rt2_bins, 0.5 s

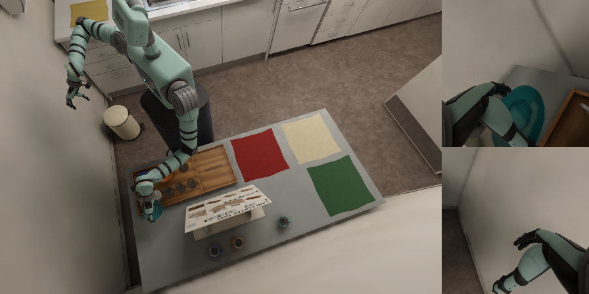R 399 -294 1137, 0 1 -100, 100 0 0, 72, tips 13 -3 105, 18 81 105, 3 82 106. L 454 408 952, 2 3 -100, -58 -81 -4, 81, tips 14 19 98, 18 -97 99, 4 -93 103. Base. Camera 242 745 2066, -25 -31 -92, -75 66 -2

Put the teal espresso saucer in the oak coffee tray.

0 128 128 128 128 128 128 27 128 128 128 128 128 128 128 128 128 119 78 129 129 127 102 0 128 128 128 128 128 128 128 128 128 128 128 128
